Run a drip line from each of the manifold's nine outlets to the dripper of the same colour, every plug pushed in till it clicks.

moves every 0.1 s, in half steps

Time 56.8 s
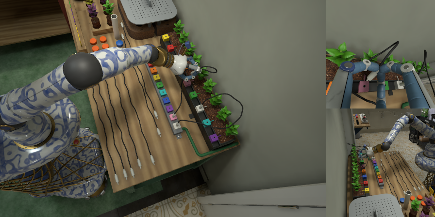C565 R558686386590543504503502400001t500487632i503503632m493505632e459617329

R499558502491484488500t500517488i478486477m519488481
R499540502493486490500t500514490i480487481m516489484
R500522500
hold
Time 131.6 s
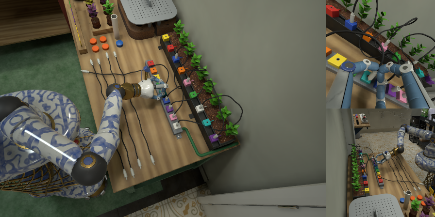C565 R523704375584538539544494411002t500487634i501503633m490505632e462657273

R511508506504502501500t500512492
R514510505505502504500
R512510507505502504500
R508510503
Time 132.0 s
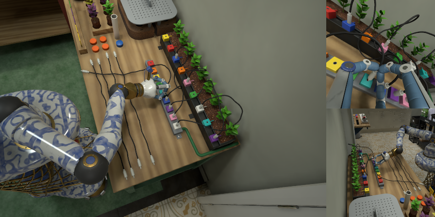C565 R525706376584538539543498410002t500487634i501503633m490505632e463659274

R502510501
R500510500
R500510500
R497508498
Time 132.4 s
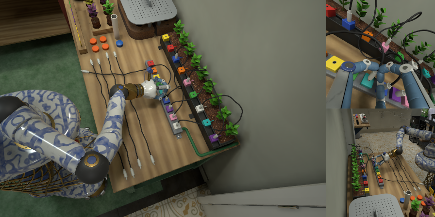C565 R526708376584538539543498410002t500487634i501503633m490505632e463660274

R491504496
R489504494
R489504494e494504488
R489504494t500512491i485489485m514492489e494504491
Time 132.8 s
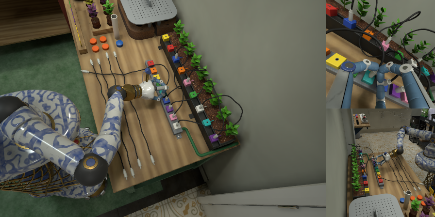C565 R523708375584538539543498410002t500487634i501503633m490505632e463661273

R491506496t500514489i483488482m516491486e496502495
R494506498t500514490i484489483m515492487e498496496
Rt500511493i487490488m512494491e500492500
Rt500508495i490492492m508496494
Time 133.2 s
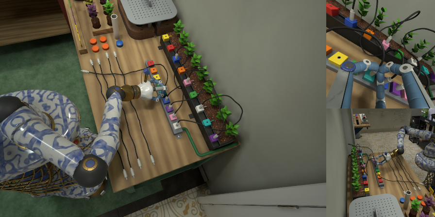C565 R522708374584538539543498410001t500487634i501502633m491505632e462662272

Rt500505497i493494495m505498497
Ri494495495m504498497
hold
R500510500
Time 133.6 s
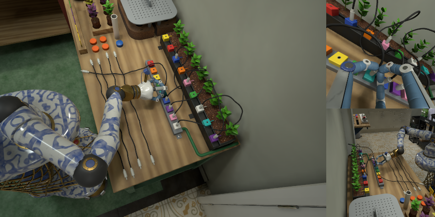C565 R522708374584538539543498410003t500487634i501503634m490506633e462662272

R500516500
R500522500
R500524500
R503524500
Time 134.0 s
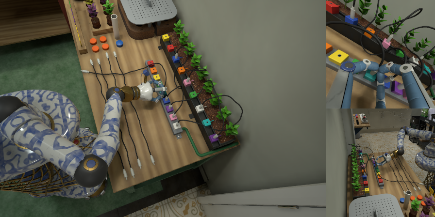C565 R522710374584537540543498410003t500487634i501503634m490506632e462663272

R504524501
R500520500
hold
R503510500
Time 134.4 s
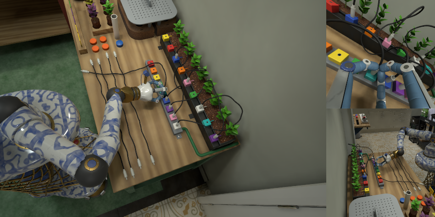C565 R522711374584537540543499410003t500486634i504503635m492506631e463664272

R503498500i490494493m504496497
R503496500500500500500t500507495i489494492
Rt500508495m505496496
Ri488493491m506496496
Rt500509494i487493490m507496495
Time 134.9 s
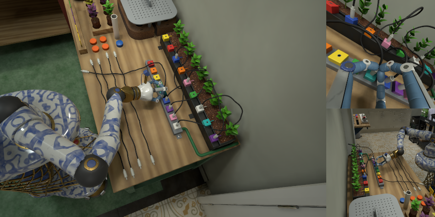C565 R522710374584537540543499410002t500486634i504502635m492505631e462663272

hold
Rt500507495i491495492m504497496
R501502498t500500497i501501496m498501499
R500500497t500494499i512507498m491505501
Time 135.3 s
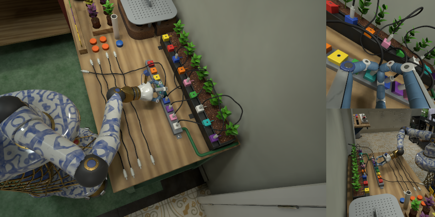C565 R523710374584537540543499410004t500486633i504503633m491505631e462663272

R495494496t500493500i514508499m490505502
R486486492t500493500i514507500
R478482489t500497500i507504501m496502501
R465474484i502501500e484478478
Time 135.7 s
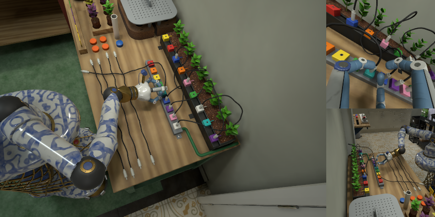C565 R519706372584537540543499410026t500479633i518510633m482510633e461660270

R448466479
R430458488495496514500
R412452505488490533500e474382498
R409462535478488551500e485360536
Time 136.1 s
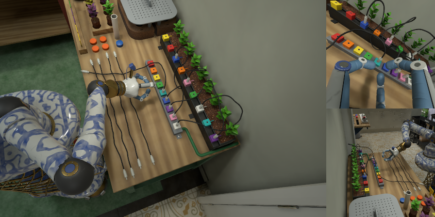C565 R505698370578548541546500411026t500479633i518510633m482510633e456647266

R417478568472486564500e502368578
R427490595473488567500e519400609
R430492605475490564500e532444621
R421498596476496559500e537476622
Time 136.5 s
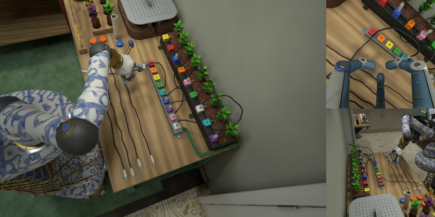C565 R485695390539587530552506415026t500479633i518510633m482510633e460627288

R408502581478502553500e532492615
R396506560478508546500e521496603
R387510541479512539500e511496590
R385512527479518532500e502492581
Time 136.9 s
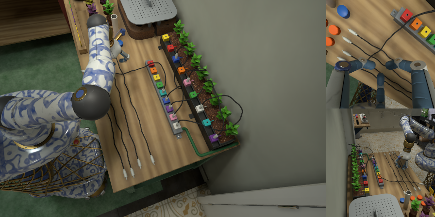C565 R461697401511599513544507410026t500479633i518510633m482510633e465625310

R383512520481522526500e496490576
R383516518483528520500e490486574
R384522516485532514500e484484573
R395544514490536507500e483490570
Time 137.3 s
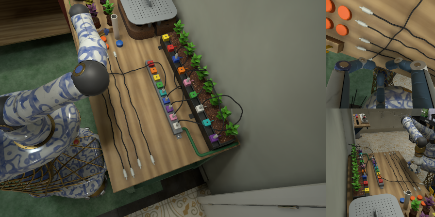C565 R435701405500600500522500403026t500479633i518510633m482510633e463623327

R412570512493542502500e487502568
R442580507497542500500
R472578504503538500500
R490562500504530498500
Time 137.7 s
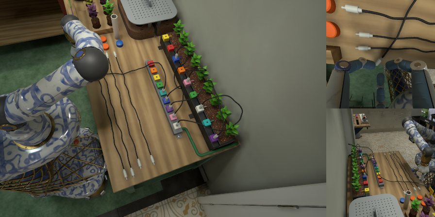C565 R425716406500600498495498400026t500479633i518510633m482510633e461624340

R497544498503522500500
R498526499503512500500
hold
hold
hold
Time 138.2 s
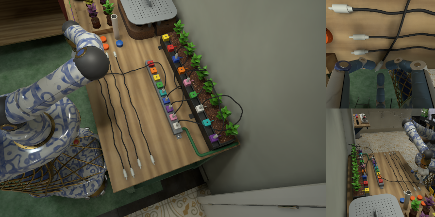C565 R424722406500600500485500401026t500479633i518510633m482510633e461625342

hold
R502520491
R504536485500502500500
R502538487
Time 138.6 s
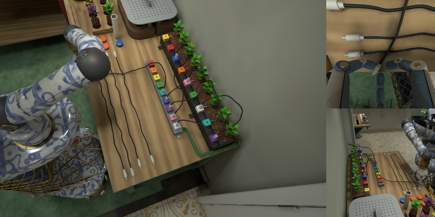C565 R425726404500600500484500401026t500479633i518510633m482510633e462627342

R500532493
R500526497
R498520499e506514502
R498512499e504508498
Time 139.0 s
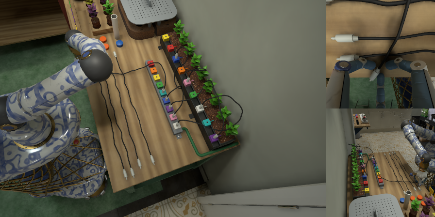C565 R425731403500600500484500401025t500479632i518510632m482510632e463630343

hold
R500506500
hold
Rt500503500i498499500m502499500
Rt500505500i496498500m504498500
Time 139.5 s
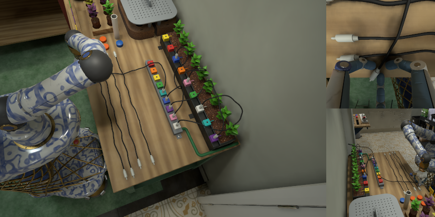C565 R425731403500600500484500401023t500481632i517510632m483510632e463630343

hold
Rt500504501i496498501m504498501
Rt500503501i496498501m504498501
Rt500498500i496498500m499500500
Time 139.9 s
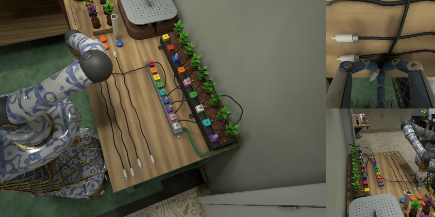C565 R425731403500600500484500401014t500485633i513507633m487508633e463630343

Rt500497500i496497500
Ri496497500
Ri496498501
Ri496498501
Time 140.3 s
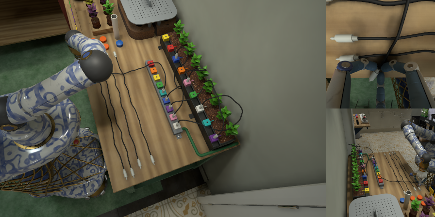C565 R425731403500600500484500401013t500483632i508504632m485508632e463630343

Ri496498501
Ri496498501
Ri496498501
Ri496498501
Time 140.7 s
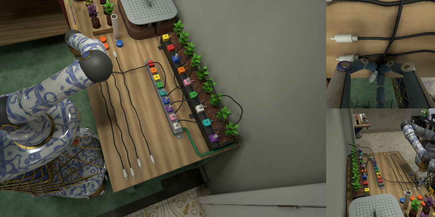C565 R425731403500600500484500401010t500482632i503502632m485509632e463630343

Ri498499500
Rt500508496i491495492m510494494
Rt500516490i483490482m519489485
Rt500520486i478487473m524486478
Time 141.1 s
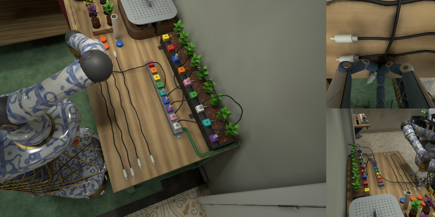C565 R425731403500600500484500401002t500486630i501501630m491506629e463630343

R500502500t500517488i479488477m519489483
R500494500t500513492i483490484m514492488
R500482500t500512493i484490485m513492489
R500464500i483490485m514492489
